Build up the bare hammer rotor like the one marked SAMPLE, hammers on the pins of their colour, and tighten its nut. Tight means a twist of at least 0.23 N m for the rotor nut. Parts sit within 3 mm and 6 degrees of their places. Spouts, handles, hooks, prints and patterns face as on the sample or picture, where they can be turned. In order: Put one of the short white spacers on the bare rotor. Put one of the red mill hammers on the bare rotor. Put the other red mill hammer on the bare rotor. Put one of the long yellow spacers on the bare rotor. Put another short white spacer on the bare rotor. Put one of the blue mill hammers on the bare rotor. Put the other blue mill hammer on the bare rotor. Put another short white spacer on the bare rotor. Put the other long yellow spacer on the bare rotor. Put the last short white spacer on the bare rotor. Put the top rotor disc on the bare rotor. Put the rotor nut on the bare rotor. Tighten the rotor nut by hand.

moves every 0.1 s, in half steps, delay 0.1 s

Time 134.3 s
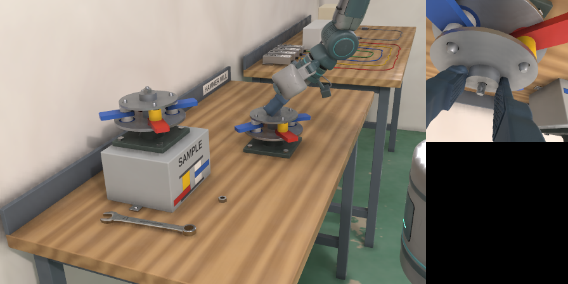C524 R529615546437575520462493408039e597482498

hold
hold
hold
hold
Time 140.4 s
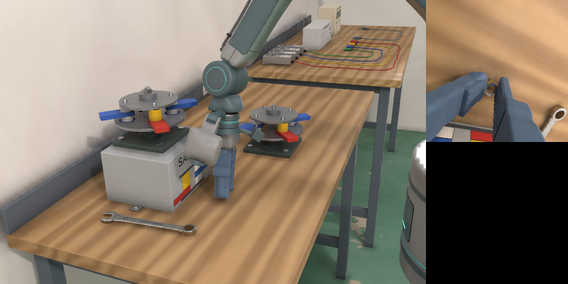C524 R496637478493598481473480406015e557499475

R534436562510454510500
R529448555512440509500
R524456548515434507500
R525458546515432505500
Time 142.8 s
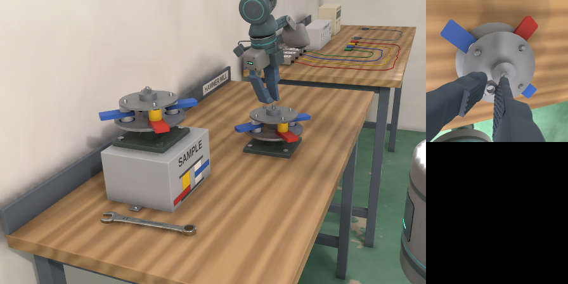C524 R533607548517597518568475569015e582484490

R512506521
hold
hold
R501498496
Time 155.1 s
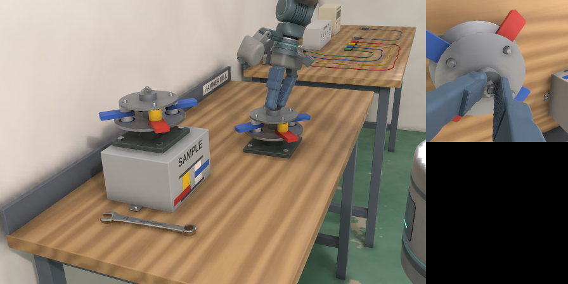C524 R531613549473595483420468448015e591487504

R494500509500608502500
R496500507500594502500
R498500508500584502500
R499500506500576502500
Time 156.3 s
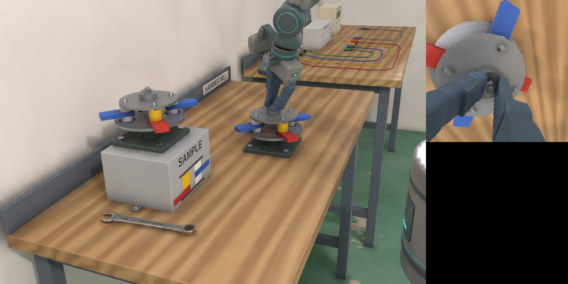C524 R532613553486595529459468585015e589482491

R502500500502518500500
hold
hold
R500500500500500500510
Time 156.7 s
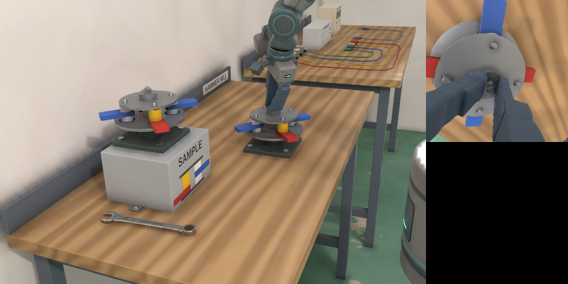C524 R532613553491594532474467591015e588482490

R500498502500500500509
R500494502500498500500
R501492496500488500500
R499486496502474500500
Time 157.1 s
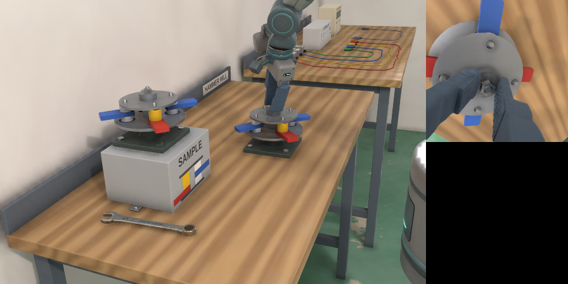C524 R532613553492595531474468591024e588482491

R499486496502454500500
R497492495500440500500
R495496495500434502500
R493496494500434502500
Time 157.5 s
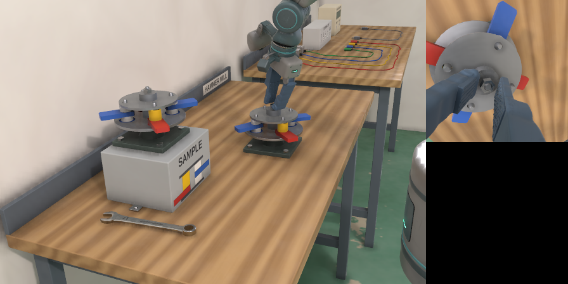C524 R531611553485595529454467583024e591481490

R495496493500434500500
R495496493500434500500
R496498491500430500500
R498498489500422500500
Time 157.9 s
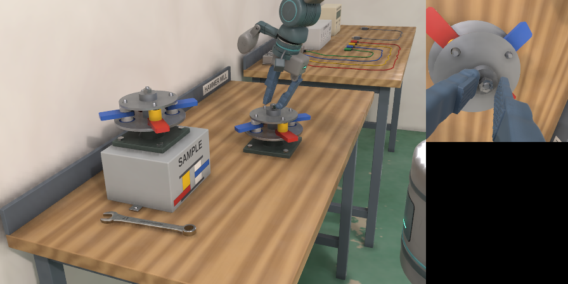C524 R530611552473595517419468550024e593481493

R499498487500416500500
R501498486500406502500
R501496486500392502500
R503496486500380500500
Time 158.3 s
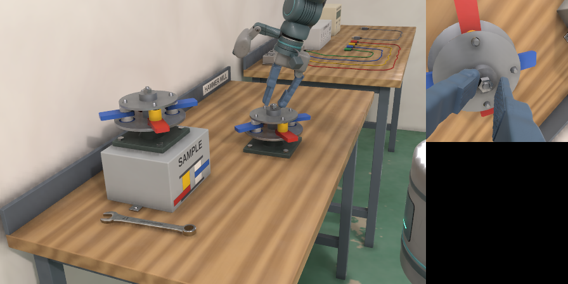C524 R530611550468595499405468497024e594483498

R507498487500376500500
R511498486500376500500
R513498488500378500500
R514498491500378498500
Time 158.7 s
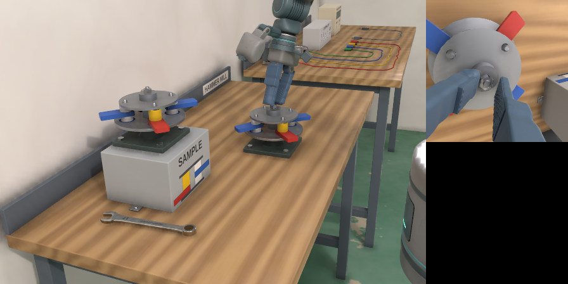C524 R531611548479595475440468427024e590488505

R514498493500376498500
R515498497500376498500
R514498501500378498500
R516498503500378498500
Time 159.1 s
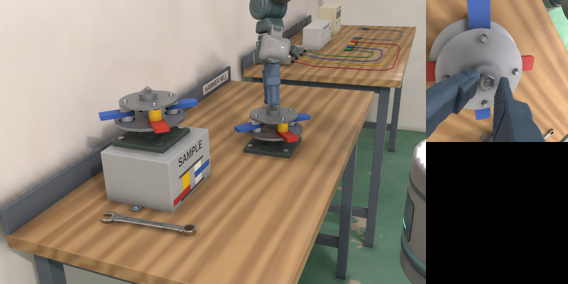C524 R533611547506595469518468407024e582495508

R513498505500378500500
R510498508500378500500
R506498510500378498500
R504496511502376498500
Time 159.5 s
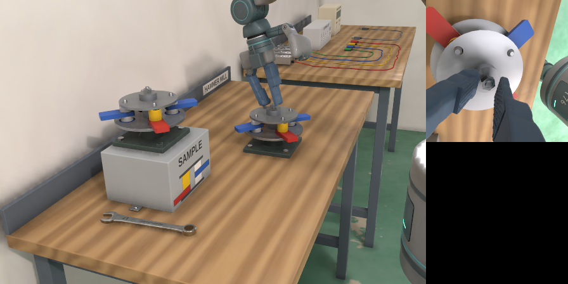C524 R536611549528595483582468453024e576496505

R502496511502376500500
R500496510502384500500
R498498508502396500500
R497500505502416498500
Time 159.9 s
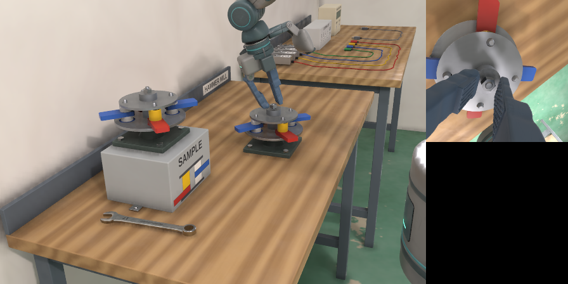C524 R536611551530595511589468532024e576492497

R497506503502442500500
R498510502500468500500
R500510500500488500500
R498508498500498500486
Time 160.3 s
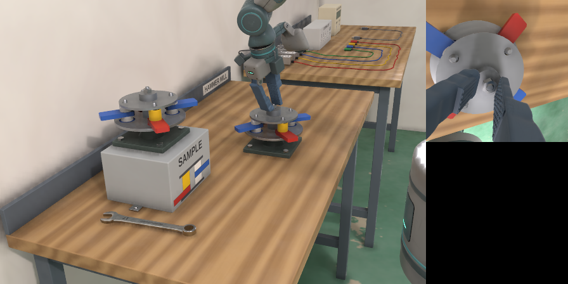C524 R535612552523595523566467567024e578489494

hold
hold
hold
hold
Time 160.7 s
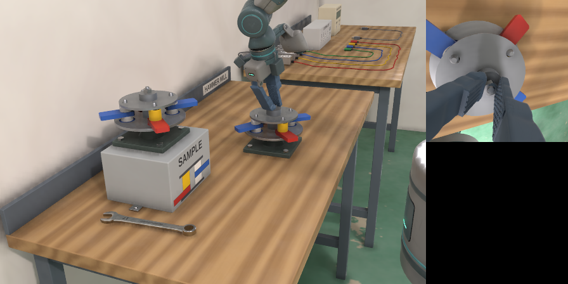C524 R535613552523594523565467568015e578489494

hold
R501502496500502502495
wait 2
R501502496500514500500
R503500495500530500500
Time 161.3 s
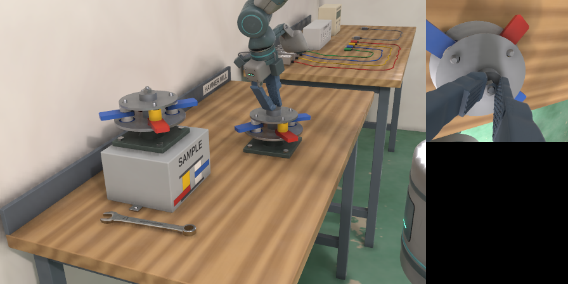C524 R535613552523594524566467568015e578489494

R504502493500556502500
R504502489500582502500
R505502487500604502500
R503502484500618500500
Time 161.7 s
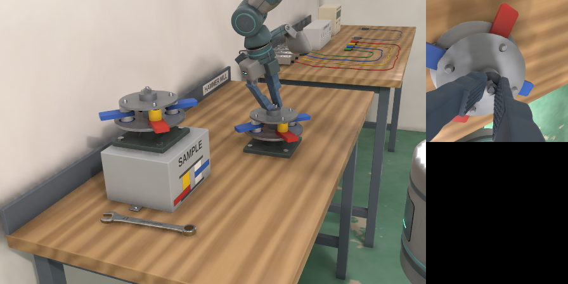C524 R535613552529594514585467541015e575492497

R499502484500624500500
R497502483500626500500
R494502482500626502500
R491502484502626502500
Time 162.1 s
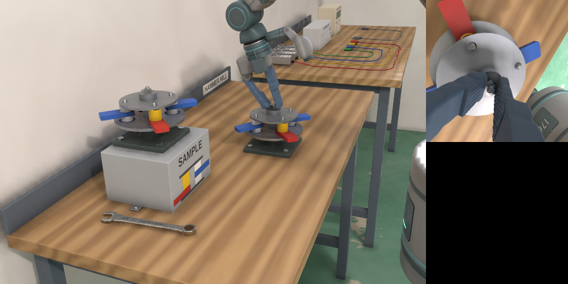C524 R536613550531594488587467465015e574497505

R489502485500626500500
R486502487500626500500
R484502490500624502500
R483502492500624502500
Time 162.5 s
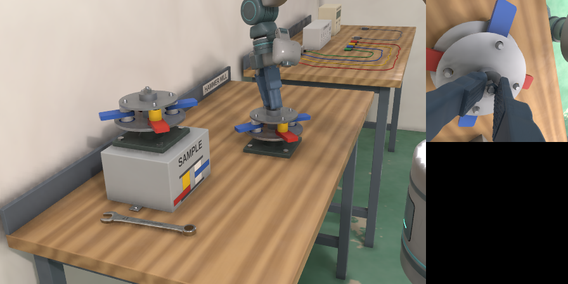C524 R535613548514595471539468414015e580497509

R482502496500626502500
R484502499498626500500
R483502503498626502500
R485502505498626502500
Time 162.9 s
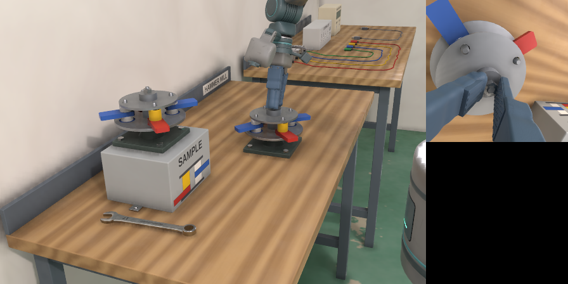C524 R532613548483595473450468419015e588491508

R489502506500626500500
R490502508500622500500
R492502507498610502500
R494502507498596502500
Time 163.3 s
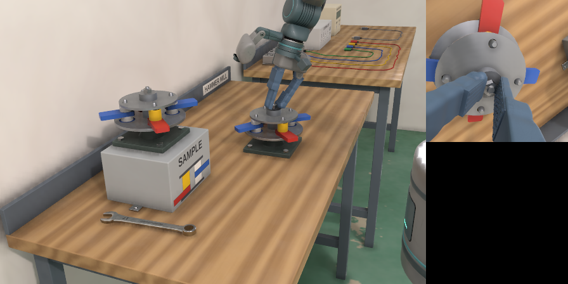C524 R531613550469595493408468476015e593484500

R497502505500586502500
R499502506500576502500
R499502504500568502500
R499502504500564502500
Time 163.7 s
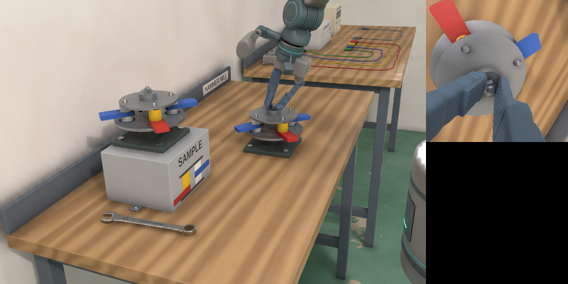C524 R531613551471595513413468537015e593482494

R501502504500564502500
R502502502500564502500
R502502502499564504500
R503502503499562504500
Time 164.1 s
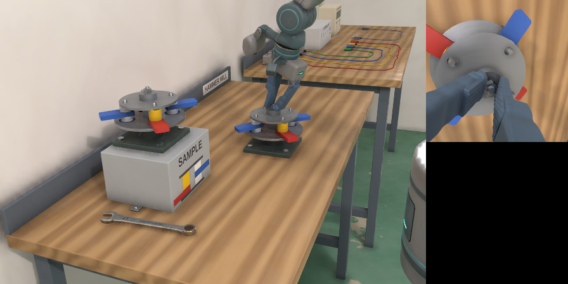C524 R531613552480595525437468571015e591481492

R502502502500552502500
R502502500500538500500
R500502500500522502500
hold
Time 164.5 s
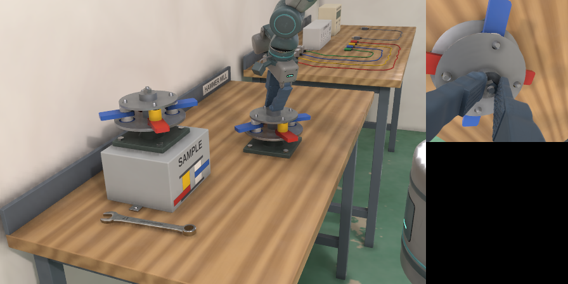C524 R532613553491595531470467590015e588482491

hold
R500502500500500500510
R498498502500500500509
R498494502500500502500
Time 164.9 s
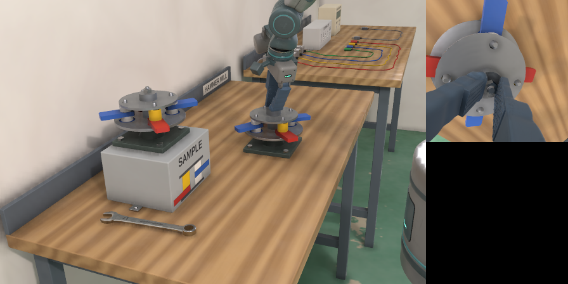C524 R532613553492595531473468591015e588482490

R498488500500490502500
R501488496500476500500
R499488496502456500500
R497492495500442500500
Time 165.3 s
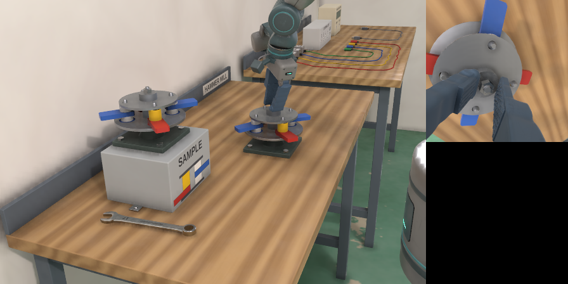C524 R531612553490595531469468589024e589481490

R495496495500434502500
R495498495500434502500
R495498493500434500500
R496496491500434500500
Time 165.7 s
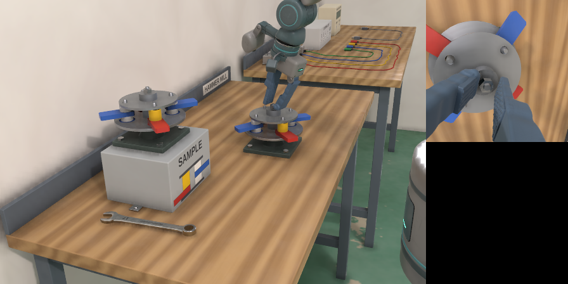C524 R530611552477595523433467566024e592480491

R496496491500430500500
R498498489500422500500
R498498489500416500500
R499498485500406502500
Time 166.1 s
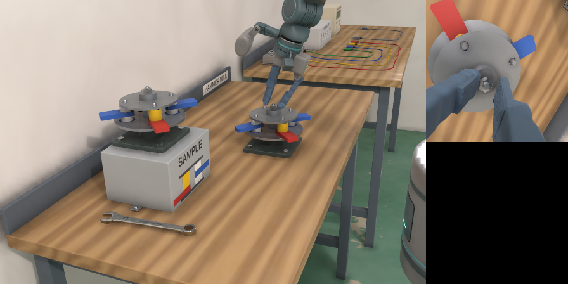C524 R530611551470595512411468533024e594481495

R501496486500392502500
R505498485500380500500
R507498485500376500500
R509498486500376500500
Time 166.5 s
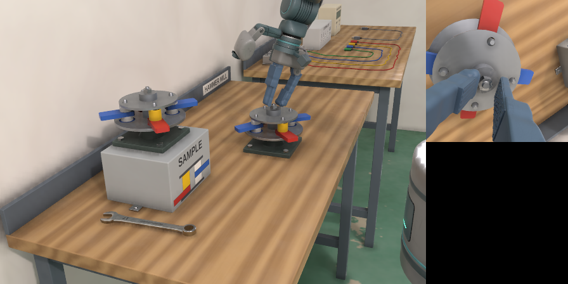C524 R530611549469595490411468469024e592485502

R513498488500378500500
R514498491500378498500
R515498495500376498500
R515498499500376498500
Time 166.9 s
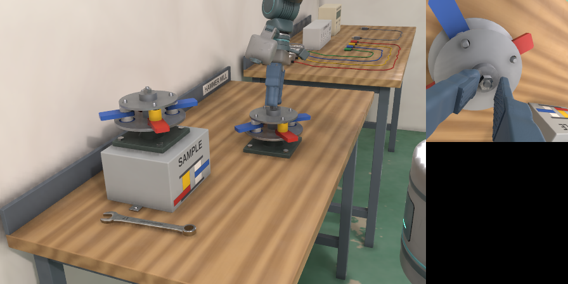C524 R532611547492595469476468408024e586492508

R514498501500378500500
R514498503500378500500
R513496505500378498500
R511498506502378498500
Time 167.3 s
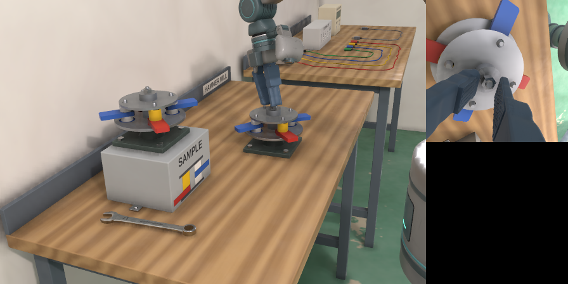C524 R535611548518595473555468423024e578496508

R508498510502378498500
R504498511502376498500
R501496513500376498500
R498496510500384500500
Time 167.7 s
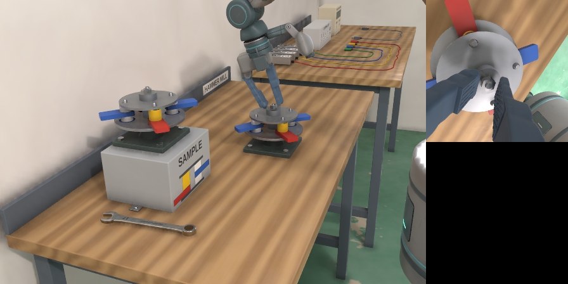C524 R536611550532595494593468482024e575495501

R498496508502396500500
R497500505502416500500
R497506503502442500500
R498512502500468500500
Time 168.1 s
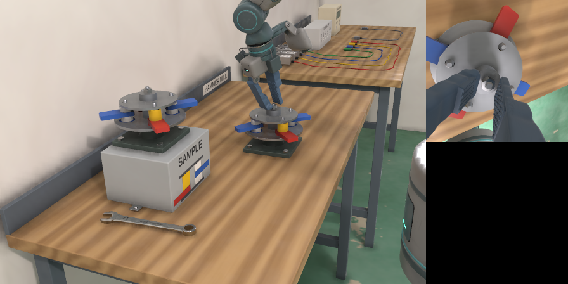C524 R535611552526595520575467558024e578489494

R500510500
R501506496500498500487
R501504496
hold
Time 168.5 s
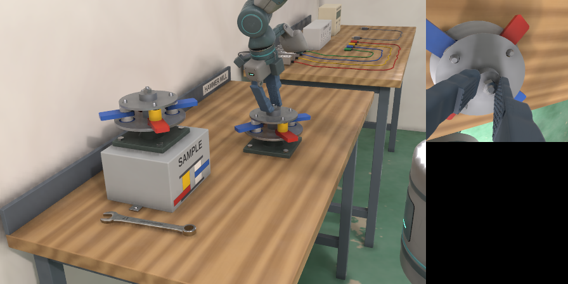C524 R535613552523595523565467568024e578489494

hold
hold
R500504498500502502495
hold
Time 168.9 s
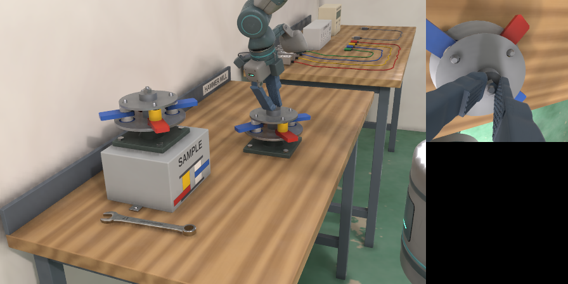C524 R535613552523594524565467568015e578489494

hold
R501502496500514500500
R503502495500530500500
R504504493500558502500
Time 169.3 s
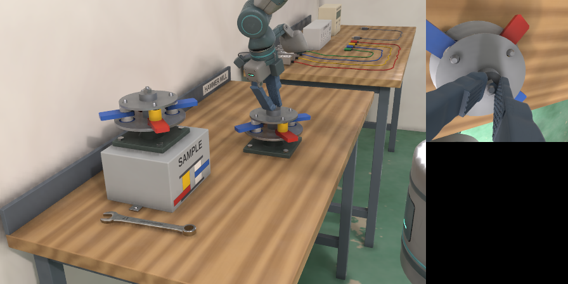C524 R535613552523594524566467568015e577489494

R504504489500582502500
R505504487500604502500
R503502484500618502500
R499502484500626502500
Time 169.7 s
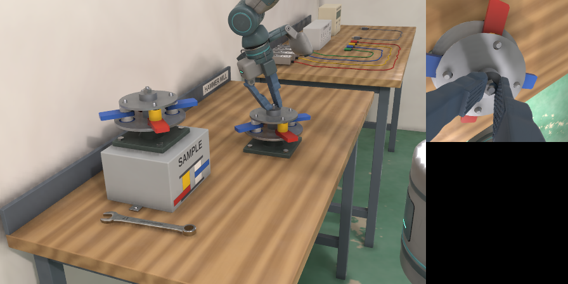C524 R536613551532594509591467525015e574493498

R497502483500626502500
R494502482500626502500
R491502484500626502500
R489502485500626502500
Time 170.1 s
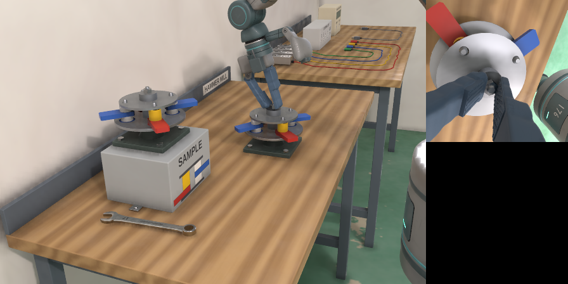C524 R535613549527595482578468446015e575498506

R486502487500626500500
R486502489500626500500
R483502492500626502500
R483502494500626502500
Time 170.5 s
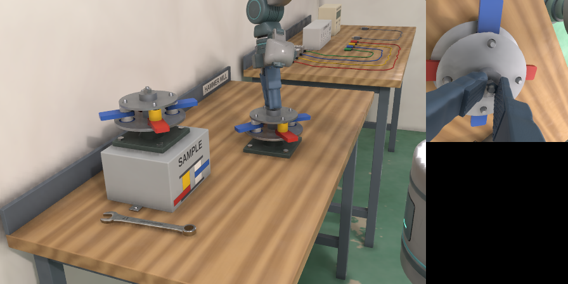C524 R534613548504595468509468406015e582495510

R484502499498626502500
R484502501498624502500
R485502503498624502500
R487502505498626502500
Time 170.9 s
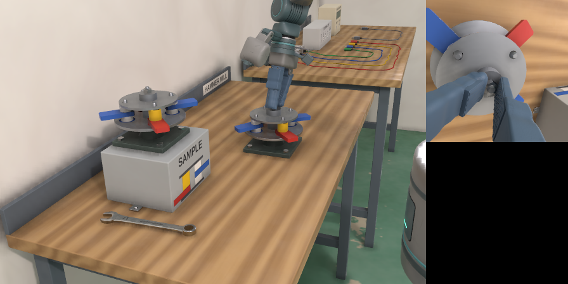C524 R532613548480595475442468425014e590489506

R490502506498624502500
R492502507500610502500
R495502505500596502500
R497502505498586502500
